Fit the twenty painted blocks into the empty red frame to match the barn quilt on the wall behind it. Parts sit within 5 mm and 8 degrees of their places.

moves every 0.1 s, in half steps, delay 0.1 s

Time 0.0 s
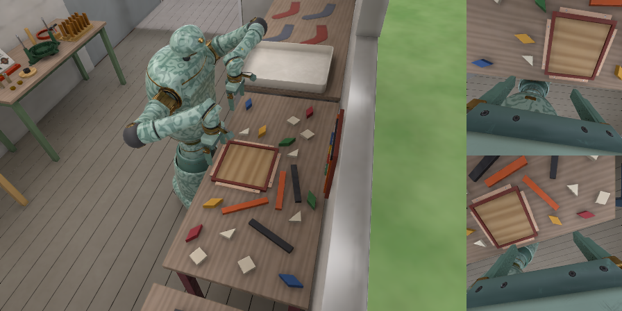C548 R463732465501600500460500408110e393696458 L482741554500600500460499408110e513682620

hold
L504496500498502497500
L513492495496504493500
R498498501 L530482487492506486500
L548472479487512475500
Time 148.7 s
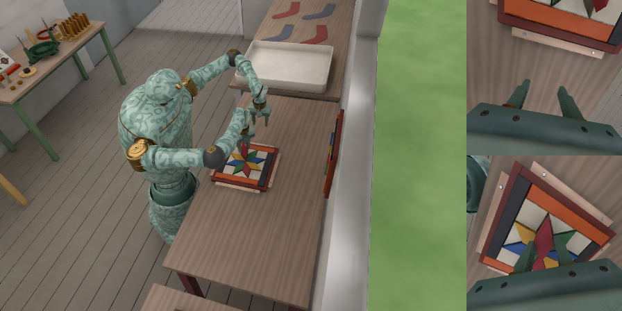C548 R487794526500600500589500546037e459733460 L510792568501600500404501529056e479728633

hold
hold
R498508501
R498518504502498499500
R499520503
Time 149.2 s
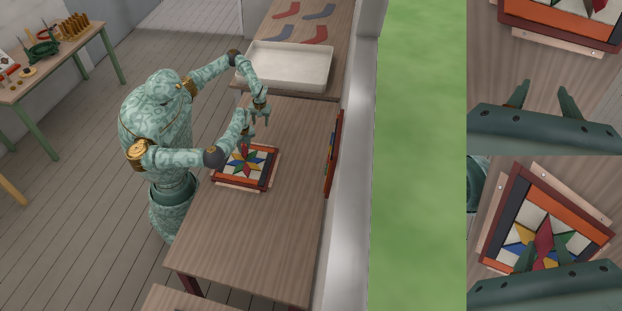C548 R487795527500600500589500546037e459734460 L510792568501600500404501529056e479728633

R498520501
R498520501
R498518501
R500514500
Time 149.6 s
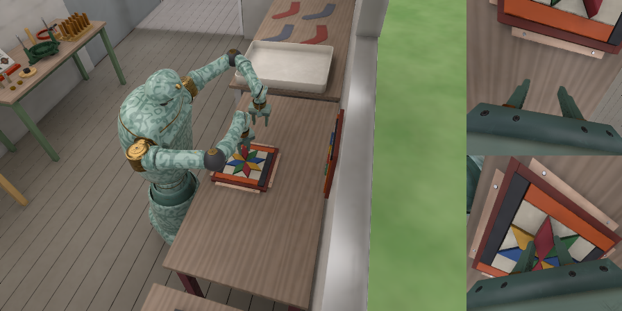C548 R487800527500600501588500547037e459737460 L510792568501600500404501529056e479728633

R500508500
hold
hold
hold
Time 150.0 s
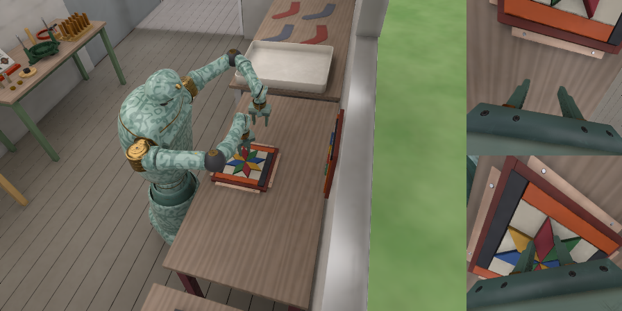C548 R487802527500600501588500547037e459739460 L510792568501600500404501529056e479728633

R500500500500500500510
R500500500500500500506
hold
hold
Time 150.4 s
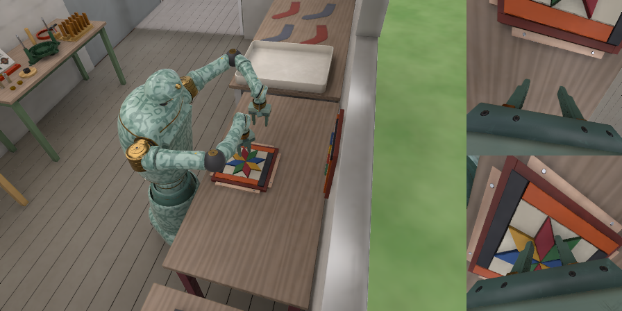C548 R487802527500600501588500547043e459739460 L510792568501600500404501529056e479728633

R500496500
R498488501
R497476499
R499462498
R496448498
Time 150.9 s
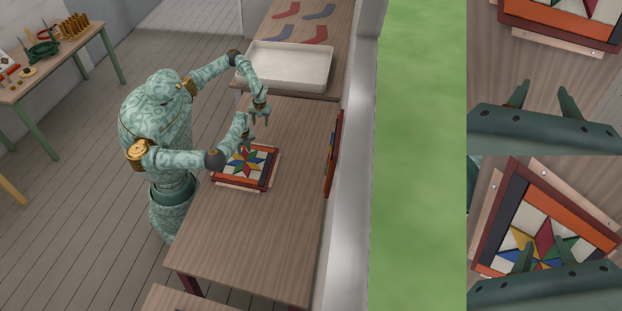C548 R487800527500600501588500547043e459737460 L510792568501600500404501529056e479728633

R496438498
R495440496498500501500
R495450496
R495462496
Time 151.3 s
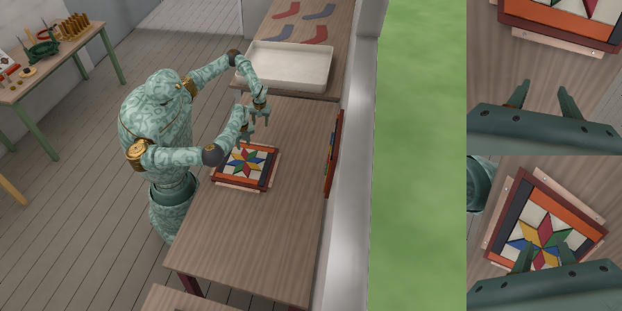C548 R486786526500600500588500547043e459727459 L510792568501600500404501529056e479728633

R496474498
R499484498
R497492499
hold
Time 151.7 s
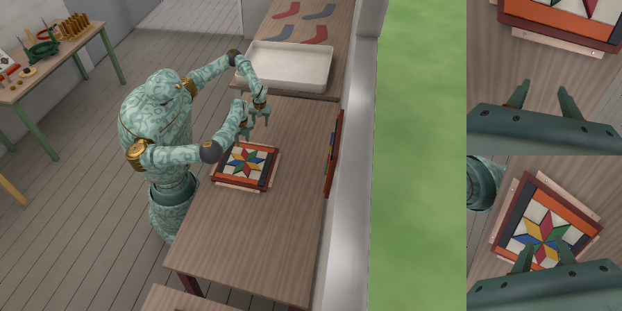C548 R486781526500600500588500547043e458724459 L510792568501600500404501529056e479728633

R500498500
hold
hold
hold
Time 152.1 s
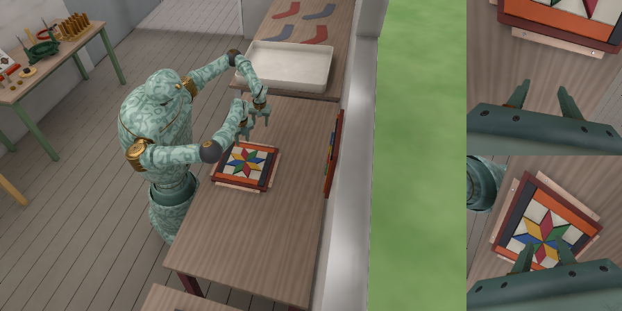C548 R486781526500600500588500547043e458724459 L510792568501600500404501529056e479728633

R491494496499502498540 L498500501501500502540
R481488488499502498540 L498500501501500502540
R466478478500500500540 L497498499500500500540
R452468470500500500534 L499498498500500500515
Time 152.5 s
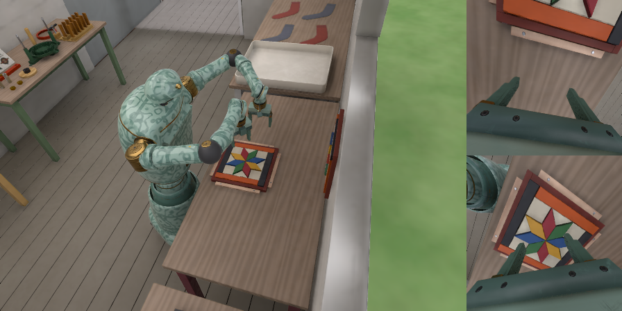C548 R483779524500600500589500546085e457723457 L510792568500600500404500529105e479728633

R439458464
R432454459
R438460462
R450468471
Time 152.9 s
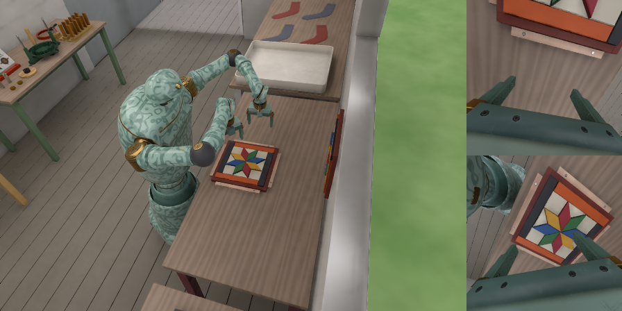C548 R469769515501600500589499546110e451713445 L510792568500600500404500529110e479727632

R465478481
R477486485
R486492492
R494494497
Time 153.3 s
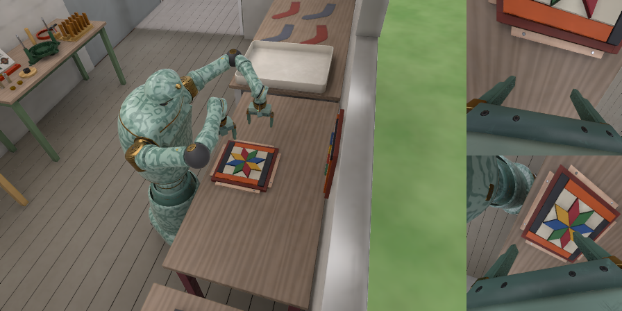C548 R464766512501600500589499546110e449710441 L510792568500600500404500529110e479727632

hold
hold
hold
hold
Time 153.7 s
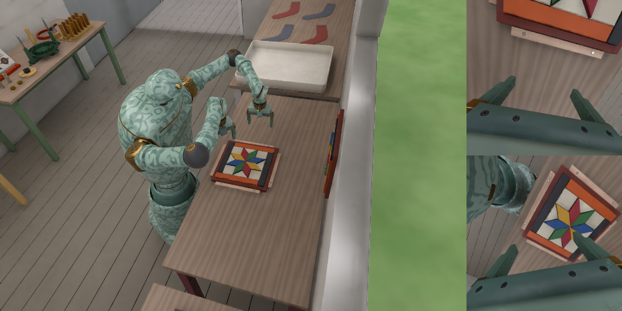C548 R463766512501600499589500546110e448709441 L510792568500600500404500529110e479727632

hold
hold
hold
hold
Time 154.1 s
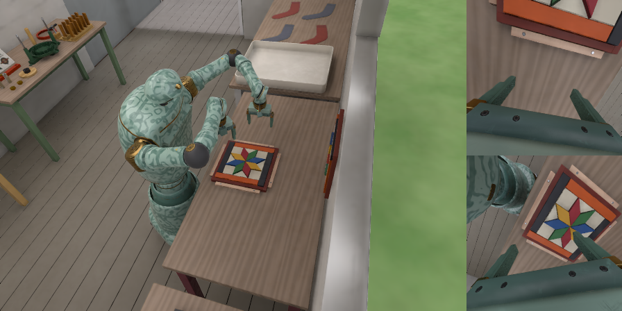C548 R463766512501600499589500546110e448709441 L510792568500600500404500529110e479727632

hold
hold
hold
hold
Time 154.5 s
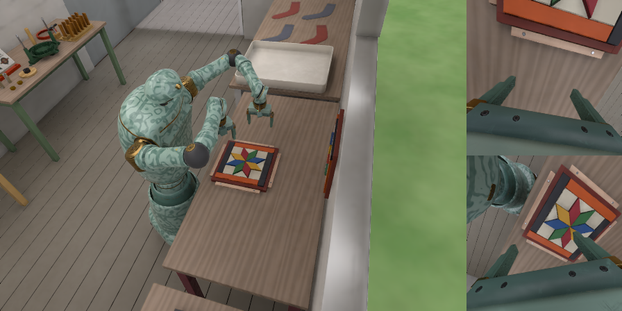C548 R463766512501600499589500546110e448709441 L510792568500600500404500529110e479727632

done
